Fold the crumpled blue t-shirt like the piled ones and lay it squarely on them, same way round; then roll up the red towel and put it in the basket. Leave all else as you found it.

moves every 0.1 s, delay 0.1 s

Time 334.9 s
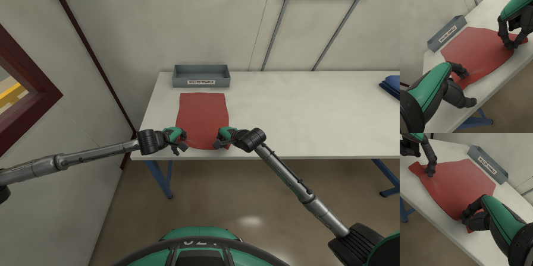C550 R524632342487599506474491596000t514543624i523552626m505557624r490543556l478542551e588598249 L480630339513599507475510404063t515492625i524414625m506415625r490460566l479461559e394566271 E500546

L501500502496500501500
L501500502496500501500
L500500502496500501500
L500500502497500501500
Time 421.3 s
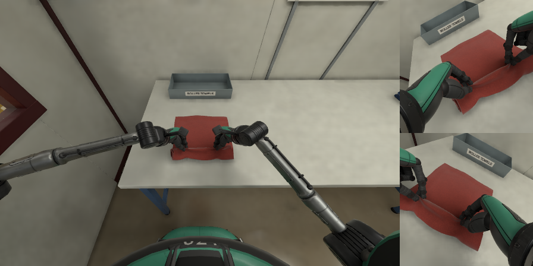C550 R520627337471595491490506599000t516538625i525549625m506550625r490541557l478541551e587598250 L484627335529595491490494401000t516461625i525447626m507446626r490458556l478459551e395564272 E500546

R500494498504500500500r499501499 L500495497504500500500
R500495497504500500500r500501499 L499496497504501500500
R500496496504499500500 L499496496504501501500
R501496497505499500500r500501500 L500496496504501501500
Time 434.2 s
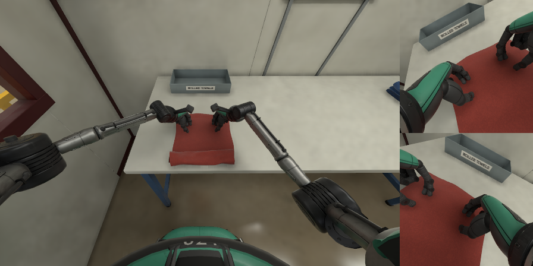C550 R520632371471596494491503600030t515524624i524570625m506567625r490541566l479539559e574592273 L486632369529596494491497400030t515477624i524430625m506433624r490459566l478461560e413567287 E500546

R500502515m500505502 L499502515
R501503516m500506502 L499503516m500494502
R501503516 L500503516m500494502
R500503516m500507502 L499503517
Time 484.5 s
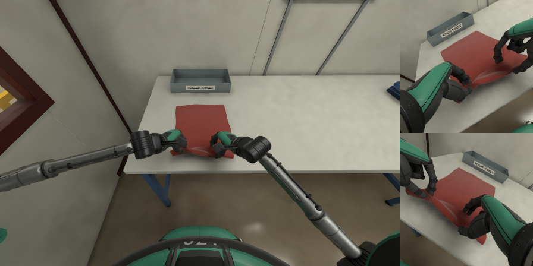C550 R516626331468595503483491598038t515520625i523574625m506573625r490541566l478539559e589599240 L484624331529596500488503401002t516461623i523444625m506443624r490457556l478458551e392566266 E500546

L500496502
L501493503
L502491504
L502491504500501499500
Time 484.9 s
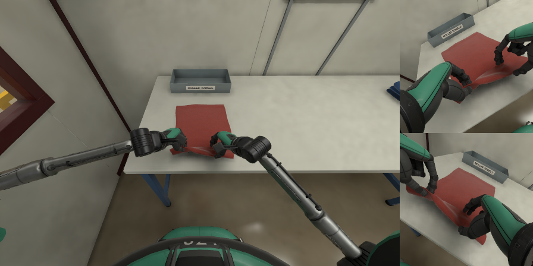C550 R516626331468595503483491598038t515520625i523574625m506573625r490541566l478539559e589599240 L484622331529596500488503401002t516461623i523444625m506443624r490457556l478458551e392566267 E500546

L501491504
L500492504
L500494502
hold
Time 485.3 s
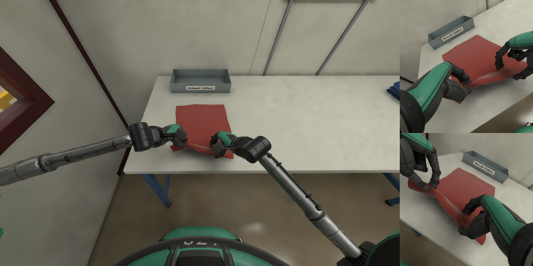C550 R516626331468595503483491598038t515520625i523574625m506573625r490541566l478539559e589599240 L484619333530595500488504401002t516461623i523444625m506443624r490457556l478458551e392565268 E500546

hold
L500500500
hold
Rt500497500i500502500m500503500
R498499500
R497499500500501501500i500502500
R495499501500502502500
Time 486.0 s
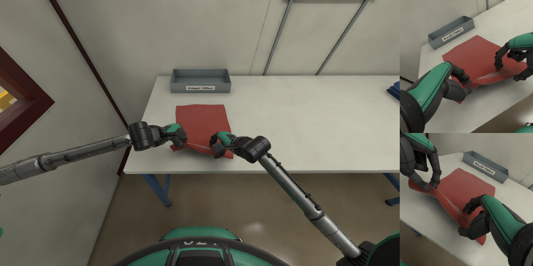C550 R516626331468595504483491598042t514518625i523575625m506576625r490541566l478539559e589599240 L484619333530595500488504401002t516461623i523444625m506443624r490457556l478458551e392565268 E500546

R494499502499503502500
R493499502499503502500
R492500502500503502500
R492503501500503501500
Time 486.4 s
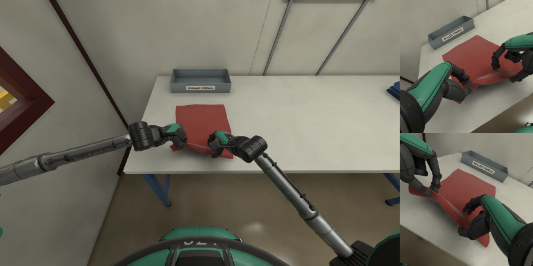C550 R513626332465594504488491599043t514518625i523576625m506576625r490541566l478539559e586601240 L484619333530595500488503401002t516461623i523444625m506443624r490457556l478458551e392565268 E500546

R493506500500503501500
R496508500
R498509500500500501500
R499507500
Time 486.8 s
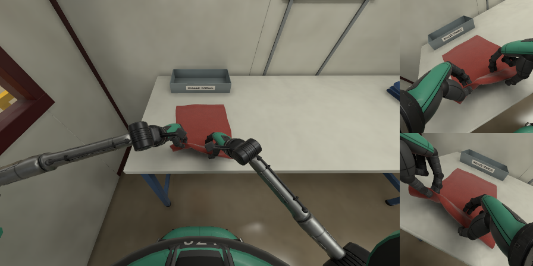C550 R511629332464593505491491599043t514518625i523576625m506576625r490541566l478539559e583602240 L485619333530595500488504401002t516461623i523444625m506443624r490457556l478458551e392565268 E500546

R500504500
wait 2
R500500500
hold
R500500500t501504500i500497500m500497500
Rt501506500i500495500m500495500
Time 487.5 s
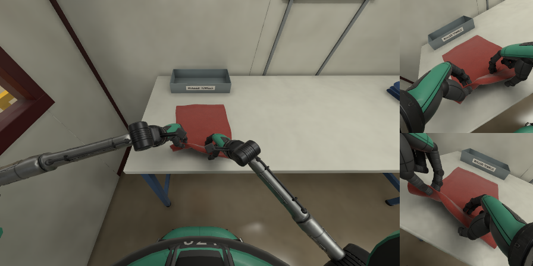C550 R510630332463593505490491599043t514518625i523576625m506576625r490541566l478539559e583602239 L484619333530595500488504401002t516461623i523444625m506443624r490457556l478458551e392565268 E500546

R500500501t500506500
Rt500505500i500495500m500495500
R500499501t500505500i500495500m500495500
R500499501t500505500i500495500m500495500
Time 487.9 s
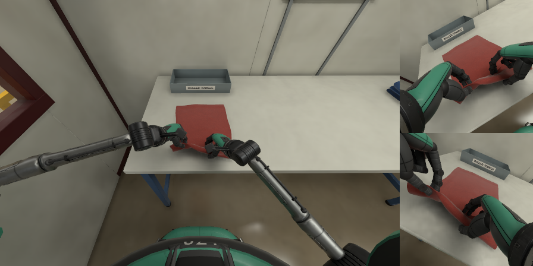C550 R510630333463593505490491599032t515524625i523571625m506571625r490541566l478539559e583602239 L484619333530595500488504401002t516461623i523444625m506443624r490457556l478458551e392565268 E500546

R500499501t500505500i500495500m500495500
R500499501t500505500i500495500m500495500
R500500501t500505500i500495500m500495500
R500500501t500505500i500495500m500495500
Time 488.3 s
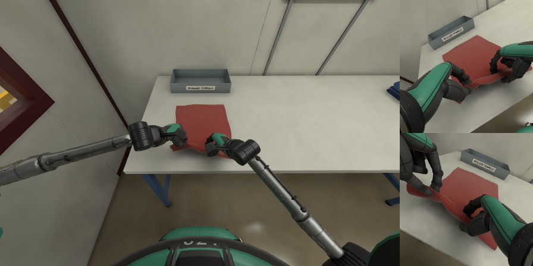C550 R510630333463593505490491599019t515530625i523564625m506565625r490541566l478539559e582602240 L484619333530595500488504401002t516461623i523444625m506443624r490457556l478458551e392565268 E500546

R500499501t500505500i500495500m500495500
R500499501t500506500i500495500m500495500
Rt500506500i500495500m500495500
R500500501t500506500i500494500m500494500
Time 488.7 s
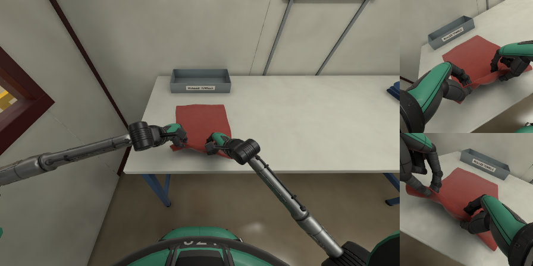C550 R510630334463593505490491599008t515536625i524558626m506559626r490541566l478539559e582602240 L484619333530595500488504401002t516461623i523444625m506443624r490457556l478458551e392565268 E500546

Rt500507499i500494499m500494499
Rt500509499i500492499m500493499
Rt500505499i499492499m500492499
Ri499497498
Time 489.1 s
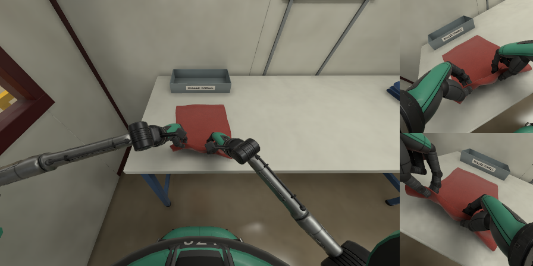C550 R510630334463593505490491599003t516537626i525555627m507556627r490541566l478539559e582602241 L484619333530595500488504401002t516461623i523444625m506443624r490457556l478458551e392565268 E500546

Rt500516495i497492497m499493496r500500499
Rt501525492i497488496m498490494r500500497l501501498
Rt502532487i496484494m498486491
Rr500500497l501501497
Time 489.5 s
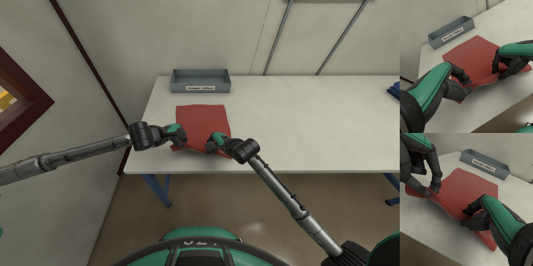C550 R510630334463593505490491599002t515537626i525553626m507554627r490541565l479539559e582602241 L484619333530595500488504401002t516461623i523444625m506443624r490457556l478458551e392565268 E500546

R500500500m498486492r500500497
Rl500500498
Rr500500497l500500498
R500497500l500500498 L500500500
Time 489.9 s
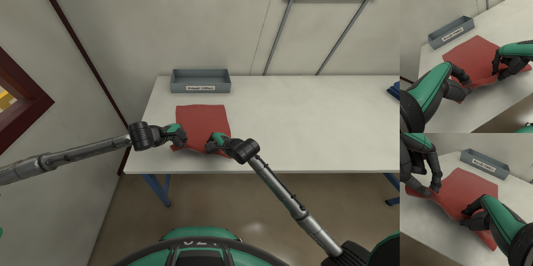C550 R510630334463593505491491599000t516538626i527552626m509554627r490541561l479540555e582602241 L484619333530595500488504401002t516461623i523444625m506443624r490457556l478458551e392565268 E500546

R500495501499500500500r500501497l500501498 L500500500500500499500
R501492502r500501497l500501498 L500501500499500498500
R501490503498500501500l500501498 L499501500
R501488503r500501498l500501498 L499501500499500498500
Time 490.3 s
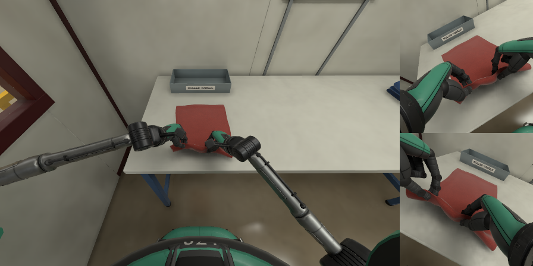C550 R511628334463593504491492599000t516538626i527552626m509554627r490541558l478541552e582602242 L485619333532595499488503401002t516461623i523444625m506443624r490457556l478458551e392565268 E500546

R500487504498499501500 L499501500499500498500
R500488503498499500500r500501499 L499501500499500498500
R501489503498500500500r500501499 L499501500499500498500
R501492502
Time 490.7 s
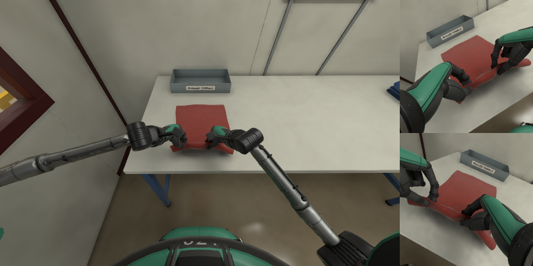C550 R511623336463593501490495599000t516538626i527552626m509554627r490542556l478542551e582601245 L484619333534594498488502401002t516461623i523444625m506443624r490457556l478458551e391565267 E500546

R500494502499500500500 L499500500500500499500
L500500500
hold
hold
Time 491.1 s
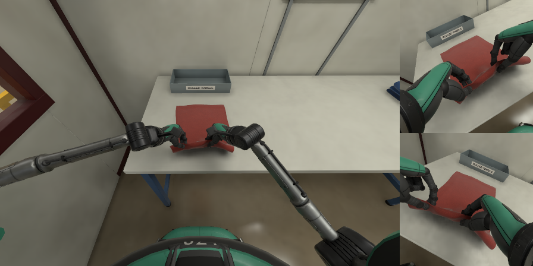C550 R511621336463593500490496599000t516537626i527552626m509554627r490543556l478542551e582601247 L484620333536593497488502401002t516461623i523444625m506443624r490457556l478458551e391565267 E500546

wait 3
R500498501498499500500 L500499501498500500500
R500496502495498499500 L500497503496500501500
R500494504493497498500 L500494504493500502500
R500493505491497497500 L500493504491501502500
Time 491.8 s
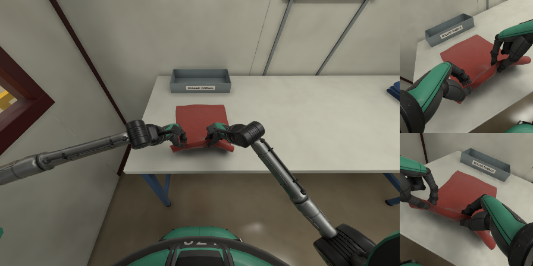C550 R511620337463593496489500599000t516537626i527552626m509554627r490543556l478542551e581601249 L484619334535594495488499401002t516461623i523444625m506444624r490457556l478458551e391564268 E500546

R499491506489496497500 L500492505490502502500
R499490506488495497500 L500492506489502503500
R500490505489496497500 L501492506490501503500
R500492505491496497500 L501492505491501503500
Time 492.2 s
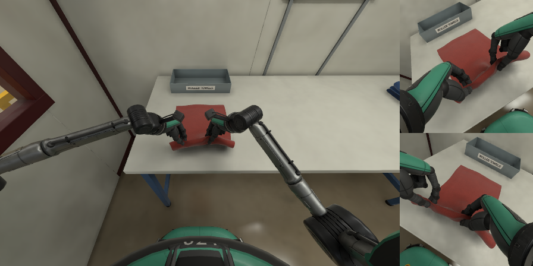C550 R511617338468593480483516597000t516537626i527552626m509553626r490543556l478542551e578598260 L484616335531593480486484402002t516461623i523444625m506444624r490457556l478458551e394562273 E500546

R500494504493497497500 L500494503493501502500
R499495502495498498500 L500495502495501501500
hold
hold
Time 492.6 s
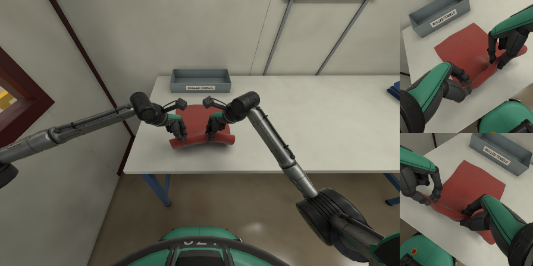C550 R511614339473591468480527594000t516537626i527552626m509553626r490543556l478542551e576595267 L484614336528591470485473405002t516462623i523445624m506444624r490457556l478458551e397561277 E500546

hold
hold
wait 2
R501501499499501500500 L500501499499499500500
R501502498498503500500 L500503497498499499500
